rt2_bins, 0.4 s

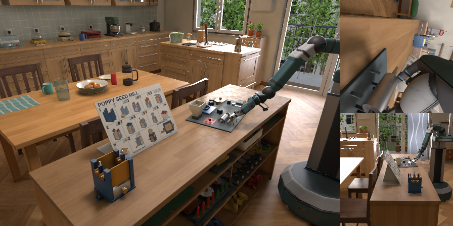R 651 -484 869, 13 -79 -61, 99 16 0, 46, tips 17 6 126, 17 89 128, 6 45 63. Base. Camera 1881 104 1474, -68 -61 -42, -67 74 1

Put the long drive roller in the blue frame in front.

0 127 128 128 128 128 128 173 128 128 128 128 128 128 128 128 128 128 128 128
